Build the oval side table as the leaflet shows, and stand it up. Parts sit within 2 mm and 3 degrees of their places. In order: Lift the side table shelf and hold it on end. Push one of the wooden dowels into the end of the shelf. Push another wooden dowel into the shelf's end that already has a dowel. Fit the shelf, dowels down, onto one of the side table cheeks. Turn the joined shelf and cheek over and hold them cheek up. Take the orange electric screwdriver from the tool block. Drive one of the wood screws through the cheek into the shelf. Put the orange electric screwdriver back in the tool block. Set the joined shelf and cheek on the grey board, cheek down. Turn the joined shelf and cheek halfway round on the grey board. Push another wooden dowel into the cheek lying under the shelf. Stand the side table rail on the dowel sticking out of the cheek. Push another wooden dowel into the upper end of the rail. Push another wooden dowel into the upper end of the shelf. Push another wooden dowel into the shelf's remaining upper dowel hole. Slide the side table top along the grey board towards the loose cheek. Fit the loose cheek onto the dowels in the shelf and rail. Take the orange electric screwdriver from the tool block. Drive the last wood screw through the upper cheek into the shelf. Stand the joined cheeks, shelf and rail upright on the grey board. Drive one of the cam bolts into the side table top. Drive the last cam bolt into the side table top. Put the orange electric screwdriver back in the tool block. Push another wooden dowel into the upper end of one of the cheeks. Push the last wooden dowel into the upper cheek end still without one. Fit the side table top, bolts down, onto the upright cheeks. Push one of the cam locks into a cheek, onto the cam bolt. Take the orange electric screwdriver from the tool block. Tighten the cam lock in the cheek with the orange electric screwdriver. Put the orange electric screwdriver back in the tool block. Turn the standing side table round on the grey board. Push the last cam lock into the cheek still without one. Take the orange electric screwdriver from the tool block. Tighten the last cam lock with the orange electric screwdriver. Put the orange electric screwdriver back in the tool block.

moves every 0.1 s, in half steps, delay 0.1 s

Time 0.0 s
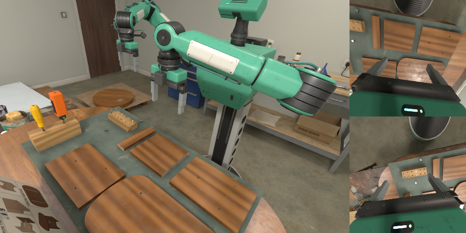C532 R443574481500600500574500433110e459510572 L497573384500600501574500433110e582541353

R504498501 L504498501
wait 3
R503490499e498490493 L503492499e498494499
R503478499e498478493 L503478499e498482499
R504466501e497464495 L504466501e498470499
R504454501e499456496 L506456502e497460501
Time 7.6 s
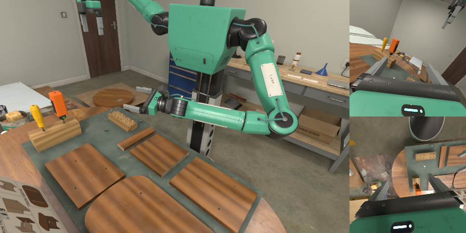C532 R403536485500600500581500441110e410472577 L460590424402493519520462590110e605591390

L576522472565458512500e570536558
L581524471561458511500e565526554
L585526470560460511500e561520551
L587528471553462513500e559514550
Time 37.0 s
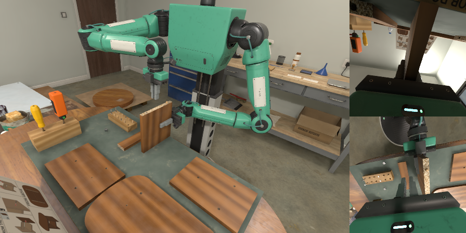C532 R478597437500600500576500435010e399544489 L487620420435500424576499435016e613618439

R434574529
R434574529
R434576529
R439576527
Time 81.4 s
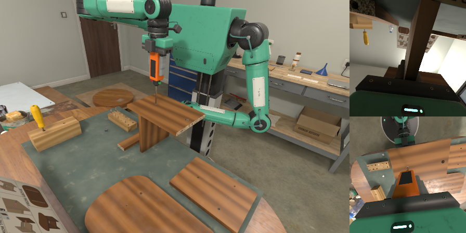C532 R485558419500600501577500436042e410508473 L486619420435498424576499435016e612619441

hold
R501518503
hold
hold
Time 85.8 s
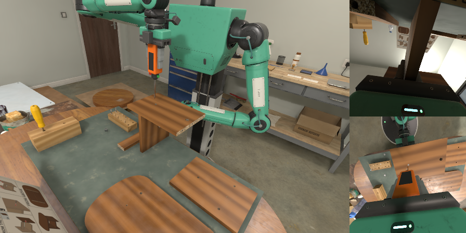C532 R480549419501600501576500435042e408504477 L486619420435498424576500435016e612619441

R404490511
R400512510
R402528511e460522561
R405534509
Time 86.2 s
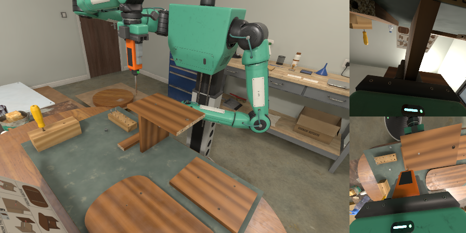C532 R458551420501600501576500435042e398508490 L486619420435498424576499435016e612619441

R407536510
R407536510 L502496501
R408536511 L500478500
R408536511500502500500 L499456497497500497500
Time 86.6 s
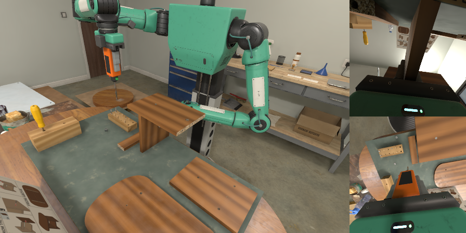C532 R434561422501600501576500435042e391514503 L485617420435500424576499435016e612619441

R408536511 L490436491483500486500
R411534509e487518540 L481432481471500474500e469500471
R409536509e488516536 L475442473464498468500e462500463
R407536508e492518533 L474460471463498465500e460498462
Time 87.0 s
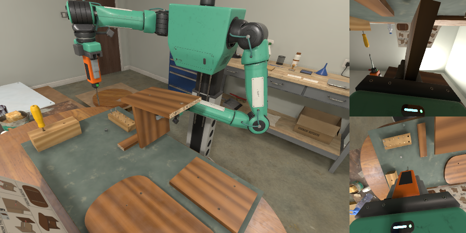C532 R416569424501600501576500434042e388519513 L481606416434499424573474437016e607619436

R407536508e493518527 L473474473463498463500e462496463
R411536509e495518522 L473482473463498463500e464492461
R411538509e496518518 L474488471463498463500e466490462
R413540508 L474492471465500464500e467490460
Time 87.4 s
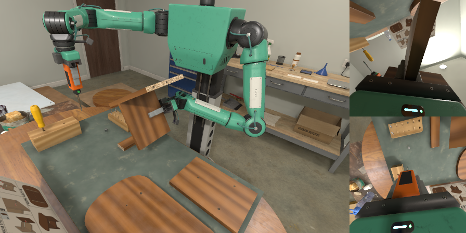C532 R394578425501600501576500434042e387523518 L475602410435500424559437449016e599618428

R418542507 L474494471465500464500e468488461
R429542507 L474494471465498466500e468486462
R448536506 L474496471465498466500e468484462
R467524504 L475496473465500466500e468484462
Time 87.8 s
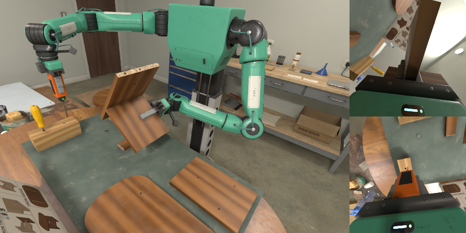C532 R378588427501600501575500434042e386527520 L468603403435500424535411470016e593615420

R487510502 L476494471465500466500e468482462
L476494471467500466500e468482462
L474494471467500466500e467480464
L474494471467500466500e467478466
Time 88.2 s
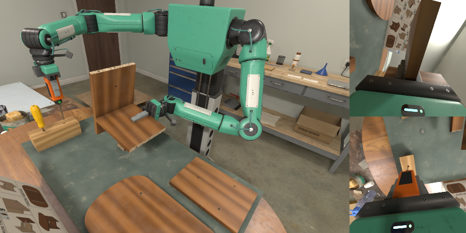C532 R375590427500600501575501434042e386528520 L461603396435501424505400495016e586610411

L473494473467500466500e467476466
L473494473467500466500e467476466
L473494473466500468500e468476469
L474494471466500468500e467474471
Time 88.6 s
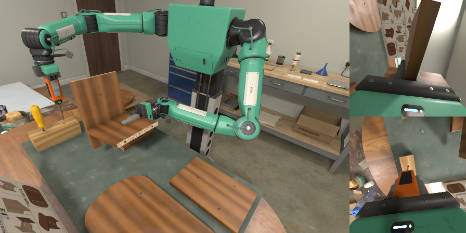C532 R375590427500600501575501434042e386528520 L454603389435501424474406522016e579605404

L476494471469500467500e467472471
L474494471469500467500e467472471
L473494473466500468500e466472475
L473494473466500468500e468472475
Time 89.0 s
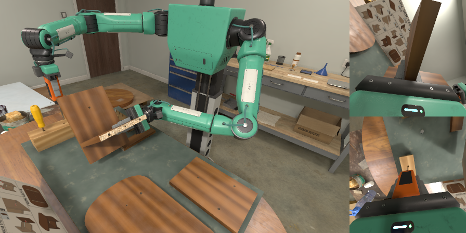C532 R375590427500600501575501434042e386528520 L448603383435501424448427544016e572598397

L475496473469500467500e467470477
L476498471469500467500
L474502471467500466500
L473508473467500466500
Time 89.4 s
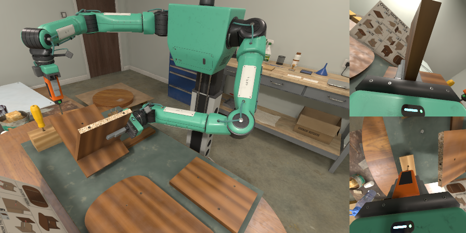C532 R376590427500600501575501434042e386528520 L441605376435502424430460559016e565592392

L473518473467502466500
L475530473469502467500
L482536477475500473500e467486498
L488536484481500481500e472492504
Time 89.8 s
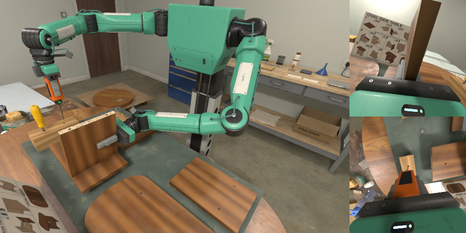C532 R375590427500600501575501434042e386528520 L435612370435502424424495565016e558588391

L494530492490502493500
L500520500
L505508504499500502500
hold
